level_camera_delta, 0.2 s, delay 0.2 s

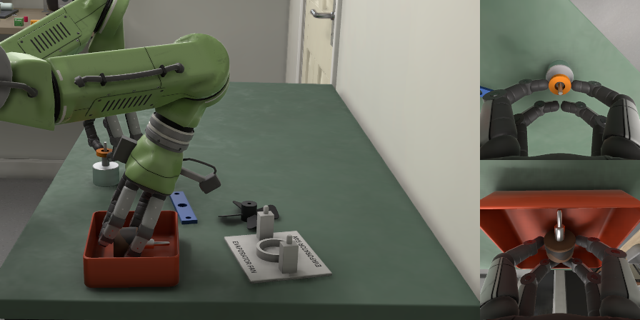R -148 422 917, -41 91 -5, 11 0 -99, 45, tips 18 -30 146, 18 31 146, -18 9 146, -18 -7 146. L -204 410 1235, 4 100 6, -59 -2 81, 29, tips 18 22 130, 18 -23 131, -18 -8 130, -18 9 130. Base. Camera 1306, 1 32 95, 100 -3 0

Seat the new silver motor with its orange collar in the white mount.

R499500500500500500518t500491500i500508500m500526500r500472500 L501490500494501505493t500500500i500507499m500494500r500505500 B500500500
